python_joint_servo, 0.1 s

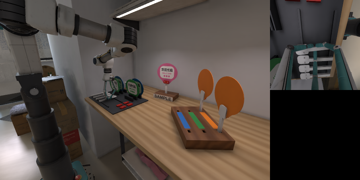R joints 78 16 -108 105 77 -73 -56, 440 65 846, -8 0 -100, -86 51 7, 14, tips 0 -13 198, 10 3 197, -15 9 200. Torso joints 453. Base. Camera 5 -786 1209, 61 73 -31, 76 -65 -4
arm.servo_j([1.367, 0.272, -1.885, 1.841, 1.351, -1.273, -0.984])
arm.gripper.move(0.014)
arm.move_thumb(0.000, -0.013, 0.198)
arm.move_index(0.010, 0.003, 0.197)
arm.move_middle(-0.015, 0.009, 0.200)
torso.move(0.453)
base.move(0.000, 0.000, 0.000)

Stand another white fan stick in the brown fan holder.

arm.servo_j([1.394, 0.279, -1.869, 1.865, 1.378, -1.291, -0.977])
arm.gripper.move(0.000)
arm.move_thumb(0.000, -0.011, 0.198)
arm.move_index(0.007, 0.007, 0.197)
arm.move_middle(-0.006, 0.002, 0.197)
